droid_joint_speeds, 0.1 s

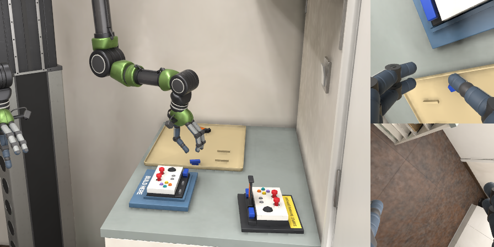R joints 0 -35 130 0 -99 0, 310 -221 1003, 58 0 -82, 82 0 58, 126, tips 0 -75 146, 12 74 147, -12 74 147. L joints 15 -3 95 -6 -110 -1, 440 344 928, 33 19 -93, -91 -20 -36, 41, tips 0 30 145, 12 -28 147, -12 -28 147. Torso joints 823. Base. Camera 1600 -653 1534, -73 61 -32, 64 77 0

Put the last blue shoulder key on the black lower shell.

[0.00, 0.00, 0.00, 0.00, 0.00, 0.00, 0.00, 0.000, 0.000, 0.000, 0.000, 0.000, 0.000, 0.000, 0.000, 0.000, -0.11, -0.17, 0.09, -0.80, 0.40, -1.14, 0.67, 0.000, 0.000, 0.000, 0.000, 0.000, 0.000, 0.000, 0.000, 0.000, 0.000, 0.000, 0.000, 0.00]
